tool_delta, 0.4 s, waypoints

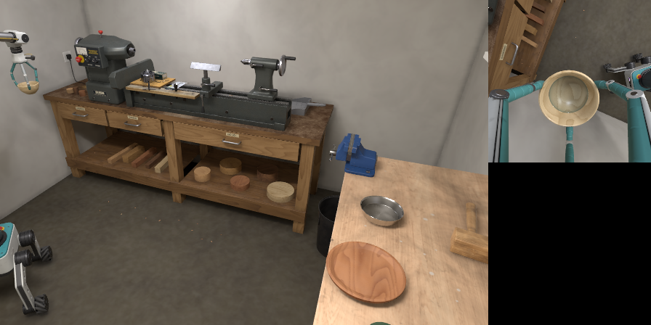R -1363 671 2063, 0 100 0, -43 0 -90, 110, tips 0 -63 199, 53 30 200, -52 30 200. Base. Camera 903, 0 51 86, 100 -1 0

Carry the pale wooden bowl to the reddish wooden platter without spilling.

R501500499500500500485t500510500i487491500m512491500 B476449467
